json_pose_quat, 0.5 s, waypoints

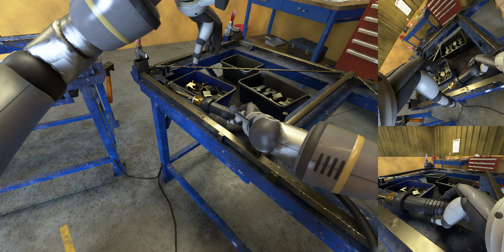R 791 95 150, 34 63 -70, 94 -27 21, 25, tips 13 14 104, 17 55 106, 3 49 106, -10 45 102, -24 72 93. L 734 179 349, -1 7 -100, -98 19 3, 74, tips 13 4 104, 18 -83 105, 3 -83 105, -11 -83 102, -23 -83 88. Camera 315 35 521, 68 31 -67, 41 -91 0
{"right": {"position": [0.791, 0.095, 0.150], "rotation": [0.148, -0.712, -0.585, -0.360], "gripper": 0.025, "thumb": [0.013, 0.014, 0.104], "index": [0.017, 0.055, 0.106], "middle": [0.003, 0.049, 0.106], "ring": [-0.010, 0.045, 0.102], "little": [-0.024, 0.072, 0.093]}, "left": {"position": [0.734, 0.179, 0.349], "rotation": [0.017, -0.634, 0.772, 0.030], "gripper": 0.074, "thumb": [0.013, 0.004, 0.104], "index": [0.018, -0.083, 0.105], "middle": [0.003, -0.083, 0.105], "ring": [-0.011, -0.083, 0.102], "little": [-0.023, -0.083, 0.088]}}

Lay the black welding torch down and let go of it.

{"right": {"position": [0.791, 0.095, 0.144], "rotation": [0.153, -0.708, -0.583, -0.368], "gripper": 0.011, "thumb": [0.021, 0.054, 0.088], "index": [0.017, 0.026, 0.092], "middle": [0.004, 0.043, 0.103], "ring": [-0.010, 0.046, 0.102], "little": [-0.024, 0.073, 0.092]}, "left": {"position": [0.733, 0.179, 0.349], "gripper": 0.075, "middle": [0.003, -0.084, 0.105], "little": [-0.024, -0.082, 0.088]}}
